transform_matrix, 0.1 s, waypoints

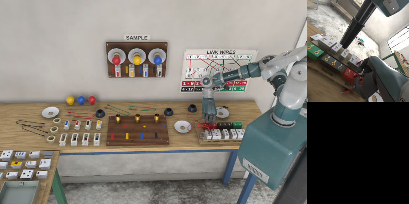R 452 -192 909, -4 4 -100, -81 59 5, 6, tips 18 32 106, 18 62 108, 6 43 73, -10 40 66, -22 40 57. Base. Camera -174 769 1916, 59 -51 -63, -63 -77 3
matrix: -0.590 -0.806 -0.039 0.452 -0.807 0.589 0.035 -0.192 -0.006 0.052 -0.999 0.909; gripper: 0.006; thumb: 0.018 0.032 0.106; index: 0.018 0.062 0.108; middle: 0.006 0.043 0.073; ring: -0.010 0.040 0.066; little: -0.022 0.040 0.057
base: 0.000 0.000 0.000

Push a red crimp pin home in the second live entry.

matrix: -0.591 -0.806 -0.031 0.453 -0.806 0.590 0.040 -0.192 -0.014 0.049 -0.999 0.926; gripper: 0.005; thumb: 0.017 0.033 0.106; index: 0.017 0.062 0.108; middle: 0.006 0.044 0.075; ring: -0.010 0.040 0.065; little: -0.021 0.040 0.058
base: 0.000 0.000 0.001
